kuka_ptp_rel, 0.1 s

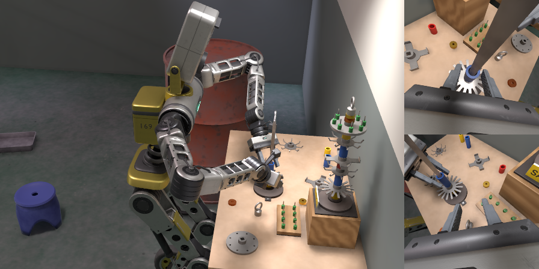R joints 105 73 -120 127 -85 29 -13, 407 -158 157, 36 63 -69, 87 -50 -1, 45. L joints 96 39 -119 126 -144 31 59, 397 1 116, 37 -63 -69, -86 -51 0, 45. Torso joints 364. Base. Camera 339 -1601 1205, -11 85 -52, 99 14 1

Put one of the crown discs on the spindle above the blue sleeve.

L: PTP_REL {A1 0.36, A2 0.47, A3 -0.10, A4 0.53, A5 0.21, A6 0.04, A7 -0.15}
